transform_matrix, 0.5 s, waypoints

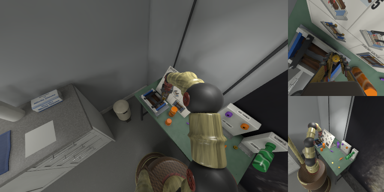R 528 434 88, 0 0 -100, 47 -89 0, 25. Base. Camera 30 245 877, 41 37 -84, 67 -74 0
matrix: 0.885 0.465 -0.003 0.528 0.465 -0.885 0.002 0.434 -0.002 -0.003 -1.000 0.088; gripper: 0.025
base: 0.000 0.000 0.000

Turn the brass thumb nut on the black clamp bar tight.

matrix: 0.746 -0.666 -0.001 0.528 -0.666 -0.746 0.002 0.435 -0.002 -0.001 -1.000 0.088; gripper: 0.000
